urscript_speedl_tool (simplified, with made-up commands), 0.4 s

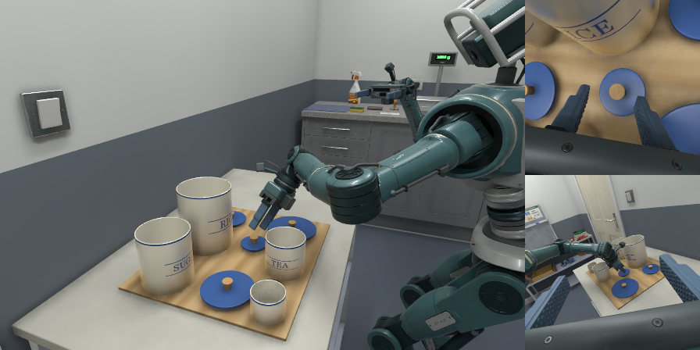R 382 130 1144, -76 7 -65, -64 6 76, 110. L -8 432 777, -53 83 -19, 42 45 79, 55. Base. Camera 505, 0 35 94, 100 0 0

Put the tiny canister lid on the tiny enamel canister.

right: speedl(in_tool([0.000, 0.000, 0.000, 0.00, 0.00, 0.00]), a=5)
right: rq_move(0)
left: speedl(in_tool([0.005, -0.004, 0.009, -0.10, -0.07, -0.68]), a=5)
left: rq_move(148)
set_base([0.000, 0.000, 0.000])
